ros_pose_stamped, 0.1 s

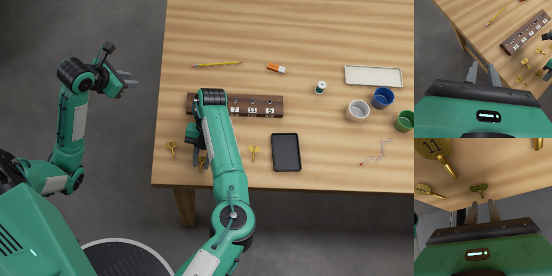R 526 127 36, -43 -38 -82, 66 -75 0, 24. L 481 423 152, 64 4 -76, 6 -100 -1, 25. Camera 283 -223 1212, 24 32 -92, 81 -58 1
right_pose: {position: {x: 0.5257, y: 0.1265, z: 0.0362}, orientation: {x: 0.893, y: 0.334, z: -0.282, w: 0.108}}
right_gripper: {position: 0.0243}
left_pose: {position: {x: 0.4814, y: 0.4230, z: 0.1520}, orientation: {x: -0.939, y: -0.026, z: -0.343, w: 0.013}}
left_gripper: {position: 0.0247}

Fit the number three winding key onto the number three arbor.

right_pose: {position: {x: 0.5268, y: 0.1278, z: 0.0301}, orientation: {x: 0.888, y: 0.345, z: -0.281, w: 0.112}}
left_pose: {position: {x: 0.4815, y: 0.4233, z: 0.1518}, orientation: {x: -0.939, y: -0.025, z: -0.343, w: 0.014}}
